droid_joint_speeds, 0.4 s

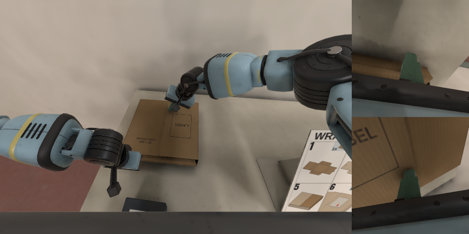R joints 122 7 -126 69 -62 35 -121, 618 21 76, 22 39 -89, 9 90 42, 0. L joints 105 44 -107 132 61 -77 88, 361 163 37, 15 -2 -99, 10 100 0, 0. Torso joints 433. Base. Head 0 50. Camera 176 0 538, 64 0 -77, 0 -100 0

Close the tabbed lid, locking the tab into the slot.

[0.00, 0.00, 0.00, 0.00, 0.00, 0.00, 0.00, 1.00, 0.05, -0.04, 0.08, -0.20, 0.16, 0.02, -0.18, 1.00, 0.000, 0.000, 0.000, 0.000, 0.00, 0.00]
